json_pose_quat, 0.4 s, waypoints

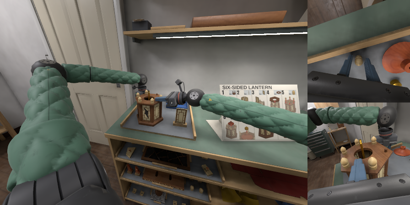R 529 445 176, -30 92 -23, 95 31 0, 0. L 616 693 29, 0 0 -100, 100 2 0, 33. Base. Camera 123 71 420, 64 64 -43, 71 -71 0
{"right": {"position": [0.529, 0.445, 0.176], "rotation": [0.502, -0.461, -0.635, -0.364], "gripper": 0.000}, "left": {"position": [0.616, 0.693, 0.029], "rotation": [0.001, 0.700, 0.714, 0.000], "gripper": 0.033}, "base": [0.000, 0.000, 0.000]}

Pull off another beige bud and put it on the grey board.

{"right": {"position": [0.529, 0.446, 0.167], "rotation": [0.494, -0.466, -0.642, -0.356]}, "left": {"position": [0.612, 0.684, 0.085], "rotation": [0.001, 0.731, 0.682, -0.001]}}
